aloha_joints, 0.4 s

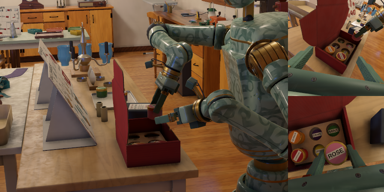R joints 107 12 -97 120 100 -106 -45, 434 16 130, 44 6 -90, 15 -99 1, 54. L joints -13 42 40 134 -98 80 -64, 391 295 184, 55 -75 -36, -81 -59 -1, 110. Torso joints 252. Base. Camera 513 1667 630, -2 -96 -27, -100 3 -3
[-0.233, 0.740, 0.693, 2.344, -1.703, 1.392, -1.125, 1.00, 1.863, 0.207, -1.690, 2.094, 1.737, -1.853, -0.791, 0.49, 0.252, 0.000, 0.000, 0.000]

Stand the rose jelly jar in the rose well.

[-0.234, 0.739, 0.693, 2.343, -1.702, 1.392, -1.126, 1.00, 1.856, 0.191, -1.692, 2.083, 1.727, -1.848, -0.790, 0.40, 0.252, 0.000, 0.000, 0.000]
